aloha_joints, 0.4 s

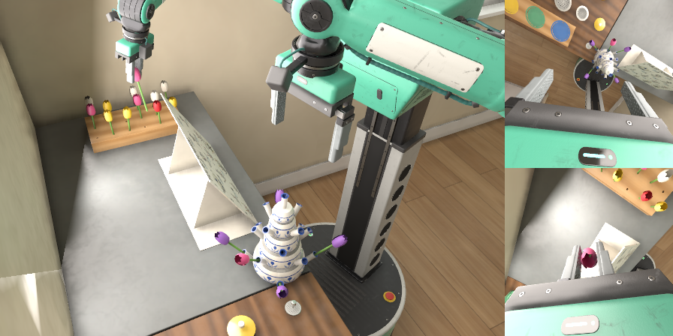R joints 90 91 -95 117 78 -81 96, 454 -529 1154, 14 -11 -98, -93 -37 -9, 23. L joints 116 40 -89 100 -67 103 -117, 541 178 1419, 1 -1 -100, 0 -100 1, 110. Torso joints 832. Base. Camera 979 517 1862, -50 -52 -69, -73 68 2
[2.029, 0.696, -1.555, 1.744, -1.168, 1.799, -2.043, 1.00, 1.573, 1.591, -1.663, 2.051, 1.359, -1.414, 1.682, 0.21, 0.832, 0.000, 0.000, 0.000]

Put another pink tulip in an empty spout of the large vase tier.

[2.037, 0.696, -1.564, 1.743, -1.163, 1.794, -2.045, 1.00, 1.694, 1.466, -1.701, 2.151, 1.468, -1.432, 1.827, 0.20, 0.832, 0.000, 0.000, 0.000]
